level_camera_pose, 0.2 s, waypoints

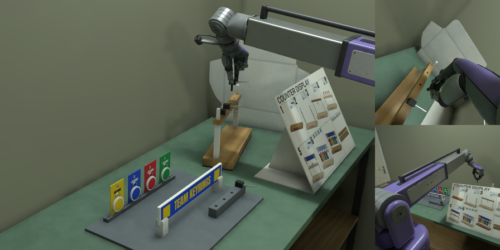R 156 449 1571, 12 99 -8, 33 3 94, 10, tips 14 34 121, 24 59 122, 6 60 122, -8 29 64, -17 31 57. Base. Camera 697, 1 36 93, 100 -2 0
R539612643512599492533503594010t500500500i500500500m500500500r500500500l500500500 B500500500

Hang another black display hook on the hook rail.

R539619648511599493532503595000t501508497i499496499m501497499r500500499l501500501
